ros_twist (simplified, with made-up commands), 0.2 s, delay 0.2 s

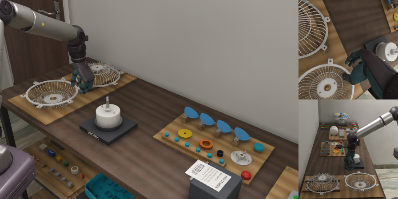R 613 7 83, -6 53 -85, 9 -84 -53, 28, tips 15 25 124, 24 68 125, 6 68 125, -10 40 66, -22 40 60. Base. Camera -455 -595 751, 83 22 -52, 28 -96 3

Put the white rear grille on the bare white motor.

twist: {linear: {x: -0.002, y: 0.005, z: -0.017}, angular: {x: 0.00, y: 0.00, z: 0.00}}
gripper: {position: 0.028}
thumb: {thumb_x: 0.000, thumb_y: 0.000, thumb_z: 0.000}
index: {index_x: 0.000, index_y: 0.000, index_z: 0.000}
middle: {middle_x: 0.000, middle_y: 0.000, middle_z: 0.000}
ring: {ring_x: 0.000, ring_y: 0.000, ring_z: 0.000}
little: {little_x: 0.000, little_y: 0.000, little_z: 0.000}
cmd_vel: {linear: {x: 0.000, y: 0.000}, angular: {z: 0.00}}
